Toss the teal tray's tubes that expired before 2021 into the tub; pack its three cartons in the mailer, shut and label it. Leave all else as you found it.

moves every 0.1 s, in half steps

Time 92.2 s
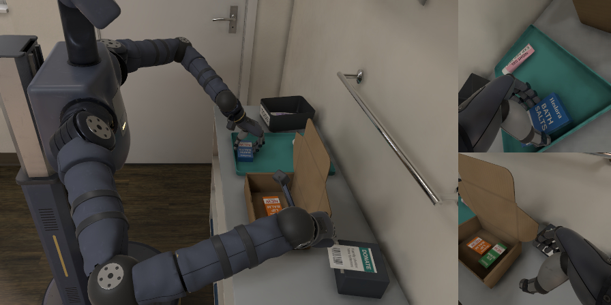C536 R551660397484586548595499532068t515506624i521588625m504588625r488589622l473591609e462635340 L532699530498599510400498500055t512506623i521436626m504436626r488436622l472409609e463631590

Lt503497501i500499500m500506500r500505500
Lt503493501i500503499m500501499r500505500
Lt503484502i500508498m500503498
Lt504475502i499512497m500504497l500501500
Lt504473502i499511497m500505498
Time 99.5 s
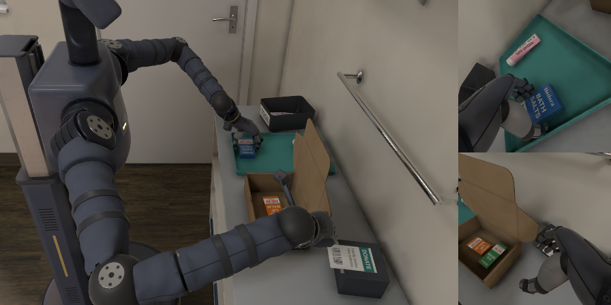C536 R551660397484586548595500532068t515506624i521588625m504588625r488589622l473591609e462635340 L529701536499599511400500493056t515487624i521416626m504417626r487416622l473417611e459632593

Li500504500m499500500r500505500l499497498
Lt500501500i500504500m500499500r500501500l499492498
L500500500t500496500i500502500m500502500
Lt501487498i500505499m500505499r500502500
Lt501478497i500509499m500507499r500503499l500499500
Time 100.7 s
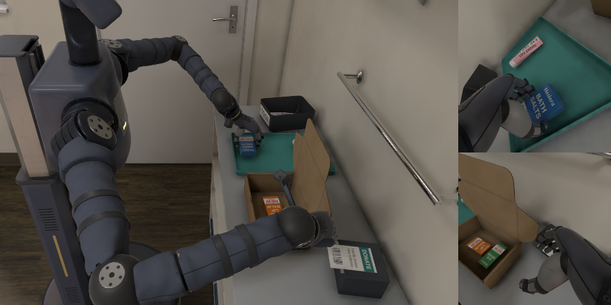C536 R551661397484586548595500532068t515506624i521588625m504588625r488589622l473591609e462635340 L529697536499599511400500493051t515485624i521419625m504419625r487419621l472411609e458630593

L502456499e502474503
L503472501
hold
hold
hold
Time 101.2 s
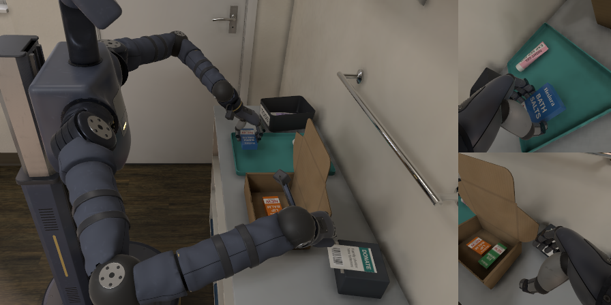C536 R551661397484586548595500532068t515506624i521588625m504588625r488589622l473591609e462635340 L530691536499599511400500493051t515485624i521419625m504419625r487419621l472411609e459626594

L501480487
L504460469
L510458437
L514468409e569492445
L518474392500498500500e580492429
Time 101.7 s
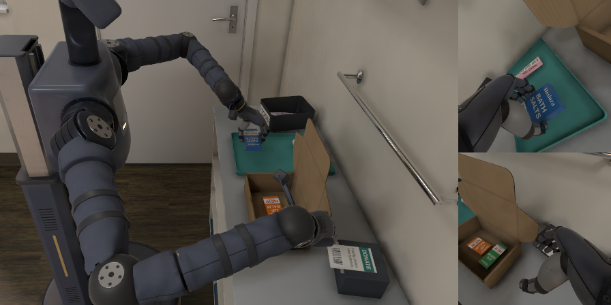C536 R551660397484587548595500532068t515506624i521588625m504588625r488589622l473591609e462635340 L532682520499599511400500493051t515485624i521419625m504419625r487419621l472411609e468624587

L519478387e578498421
L519480387t499478496r501503500e575500408
L519480387e567498407
L518482385e559498402
L518486385e551498397
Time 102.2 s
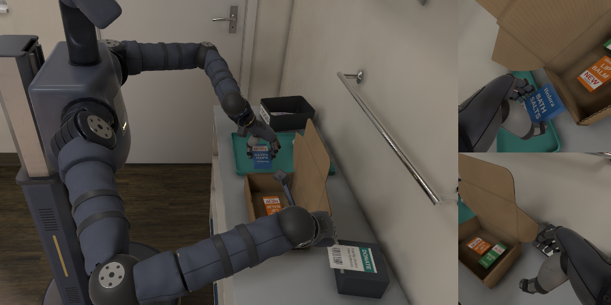C536 R551660397484587548595500532068t515506624i521588625m504588625r488589622l473591609e462635340 L537678489499599511400500492051t515485624i521419625m504419626r488419621l472411609e487624563

L520490384e544500393
L522494385e534504389
L526496387e526502387
L531500391e517502388
L535516401e508512391
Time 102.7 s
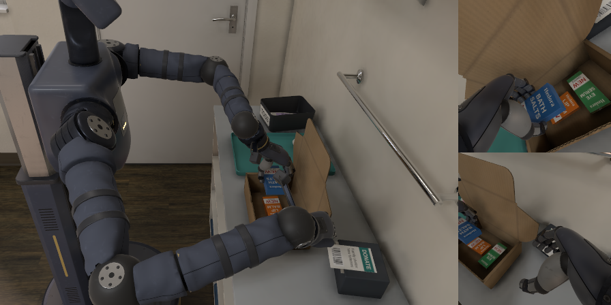C536 R551661397484586548595500532068t515506624i521588625m504588625r488589622l473591609e462635340 L545677458499599511400500492051t515485624i521419625m504419626r488419621l472411609e496624532

L531538414e500520401
L520562450e492540439
L508574483e489560474
L502568503
L499550506499498498500t501483497i500509499m501506499r500502500
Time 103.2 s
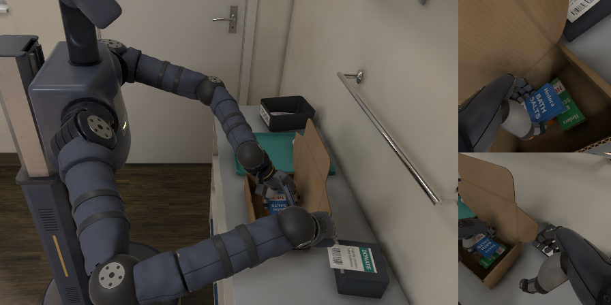C536 R551661397484586548595500532068t515506624i521588625m504588625r488589622l473591609e462635340 L548693449499599511400500492051t515485624i521419625m504419626r488419622l472411609e494635517

L499526503t500494500i500503500m500502500r500501500
Lt500501500i500499500m500499500r500499500l500499500
Lt500502500i500498500m500498500r500498500l500498499
Lt500503500i500496500m500496500r500496500l500497499
Lt500504500i500496500m500496500r500495500l500495498
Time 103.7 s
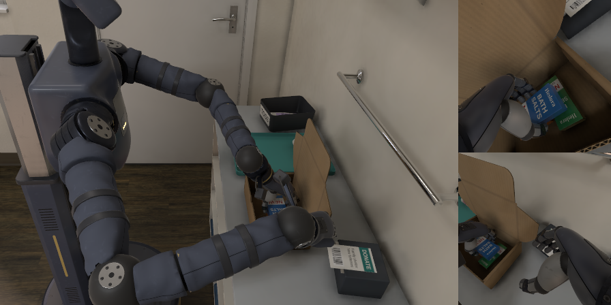C536 R551661397484586548595500532068t515506624i521588625m504588625r488589622l473591609e462635340 L548695449499599510400500491058t515488624i521416626m504416626r488416622l473410609e493637517

L501500502t500506500i500496500
Lt500504500i500498500l500498499
Ll500501500
Ll499502501
Ll499501500
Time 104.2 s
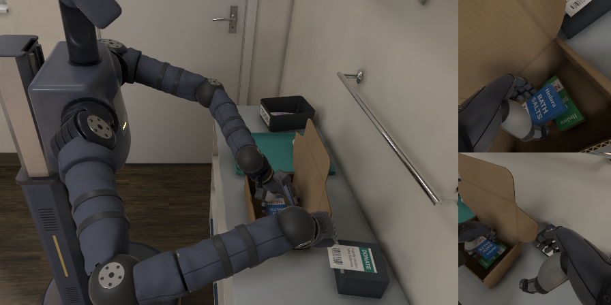C536 R551661397484586548595500532068t515506624i521588625m504588625r488589622l473591609e462635340 L548696449499599510400500491064t515493625i521413626m504414626r488413622l473412610e493637517

hold
hold
R525498494507500503500 L500476500
R552494489514502503500 L498450501t500502500i500499500m500498500r500498500l501500500
R581492490520502506500 L496426509498502501500
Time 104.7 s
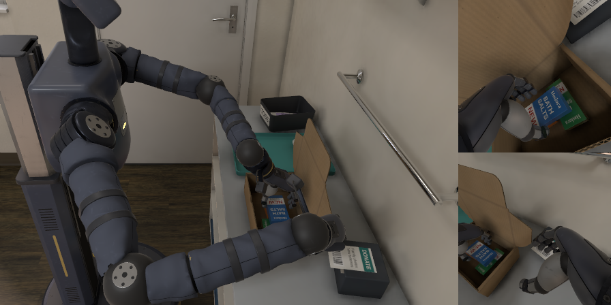C536 R559660395483583554595499531068t515505624i521588625m504588625r488589622l473591609e467637343 L548688449499599510400500492066t515494625i521413626m504413626r488412622l473411609e494635518

R599492497527504509500 L492414521494502501500r500499500
R604492515530504510500 L476428553484502501500i500499500e506472588
R598492528527502509500 L464454586475504501500e492494635
R576492535520502506500 L471470608471506502500e475510652
R552494531514502503500 L482478615469506503500e458514651
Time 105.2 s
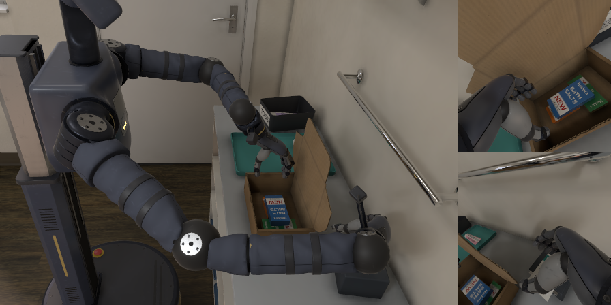C536 R583657401478566572595500530068t515505624i521588625m504588625r488589622l473591609e492639365 L542673468499600491400499496068t515495625i521412626m504412626r488411622l473412609e493630544

R526498515 L492480616469506503500e444514644
R508498502 L502478612469506500500e432514632
R501500497500502500500 L508476611469506500500e423510619
L515476611468508501500
L534476604462508503500
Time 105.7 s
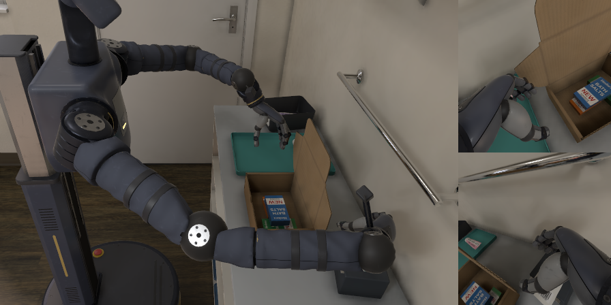C536 R585657402478564573596500529068t515505624i521588625m504588625r488589622l473591609e495637369 L544667497497592462400498503068t515495625i521412626m504412626r488411622l473412609e474633579

L557474592459508502500
L581470562458508500500
L598470533458508500500
L602476505461506501500
L594482488468506501500
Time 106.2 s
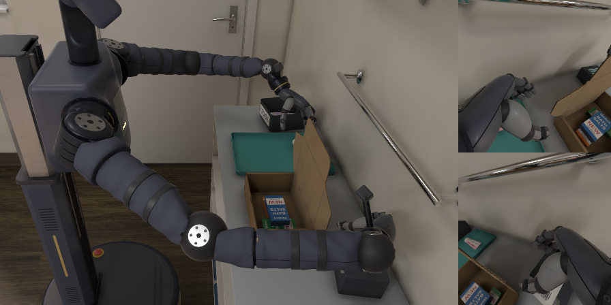C536 R585657402478564573596500529068t515505624i521588625m504588625r488589622l473591609e495637369 L568659507492571430401499511068t515495625i521412626m504412626r488411622l473412609e473638578

L574488482477504500500
L550490483486502500500
L524496490
L507498496497500499500
hold
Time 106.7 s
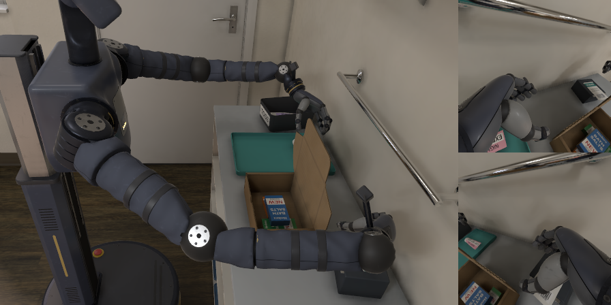C536 R585657402478564573596500529068t515505624i521588625m504588625r488589622l473591609e495637369 L577657505490564424401500513068t515495625i521412626m504412626r488411622l473412609e482639566

hold
hold
hold
R494498513 L496498486
R489498524 L492498476
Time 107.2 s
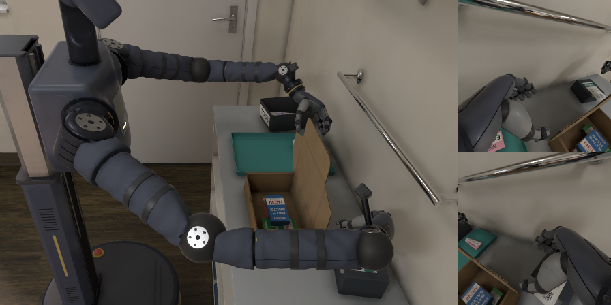C536 R584657404478564573596500529068t515505624i521588625m504588625r488589622l473591609e495638369 L577657503490564424401500513068t515495625i521412626m504412626r488411622l473412609e482639566

R488500522 L491500475
R489498516 L492500479
R491500515 L494498483
R494500513 L494498487e500494504
R494500509 L495500492t501500500
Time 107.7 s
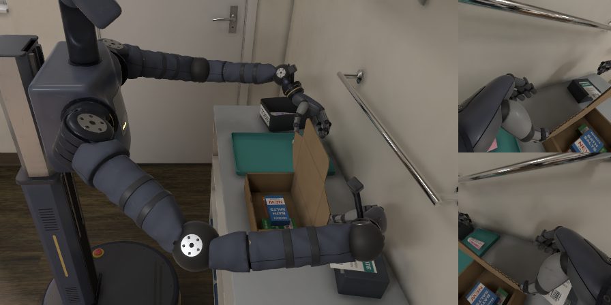C536 R582657408478564573596500529070t513503624i521588625m504588625r488589622l473591609e492641367 L575657498490564424401500513070t513496624i521412626m504412626r488411622l473412609e482639567

R491500508 L492502491
R488502507t503503500 L487502491500500500500t504498500
R483502506500498500500t504504501 L482502490t505496501
R476502508t505505501 L478502490500502500500
R470504509500498500500t506505501 L471504487t506495501
